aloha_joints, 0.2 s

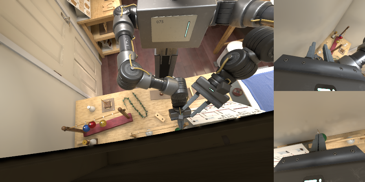R joints 95 -7 -113 89 -59 -36 -10, 596 78 303, 64 17 -75, 26 -97 0, 1. L joints 121 35 -97 117 -46 -9 -46, 575 58 609, 58 -58 -58, -70 -71 0, 26. Torso joints 921. Base. Camera 700 -60 1104, -36 -16 -92, -9 99 -14
[2.119, 0.602, -1.700, 2.043, -0.806, -0.163, -0.803, 0.23, 1.658, -0.129, -1.978, 1.560, -1.034, -0.631, -0.175, 0.01, 0.921, 0.000, 0.000, 0.000]

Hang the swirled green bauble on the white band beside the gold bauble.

[2.120, 0.602, -1.699, 2.045, -0.807, -0.163, -0.801, 0.23, 1.768, -0.107, -1.925, 1.614, -1.100, -0.546, -0.128, 0.00, 0.921, 0.000, 0.000, 0.000]
